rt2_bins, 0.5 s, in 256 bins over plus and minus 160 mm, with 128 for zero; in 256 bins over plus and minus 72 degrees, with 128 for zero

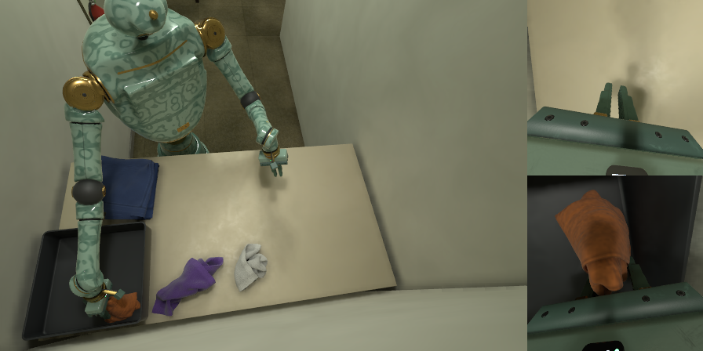R 525 -636 32, 35 -25 -90, 74 -52 43, 40. L 561 182 179, 43 4 -90, -67 -65 -35, 13. Base. Camera 807 -260 1186, -25 35 -90, 67 74 10

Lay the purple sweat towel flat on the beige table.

0 127 128 131 128 128 128 112 128 128 128 128 128 128 225 128 128 128
